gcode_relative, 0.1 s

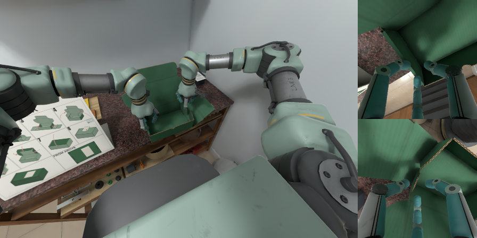R 519 -267 922, 10 0 -99, 0 100 0, 39, tips 0 -28 146, 24 14 146, -24 14 147. L 475 -39 917, 1 -3 -100, 0 -100 3, 35, tips 0 25 146, 22 -13 146, -22 -13 146. Base. Head -24 51. Camera 89 -33 1392, 57 -25 -78, -41 -91 0

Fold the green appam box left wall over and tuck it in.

T1 G91 G1 X0.0 Y0.0 Z0.0 A0.0 B0.0 C0.0 S39.1
T2 G91 G1 X0.0 Y0.0 Z0.0 A0.0 B0.0 C0.0 S41.5
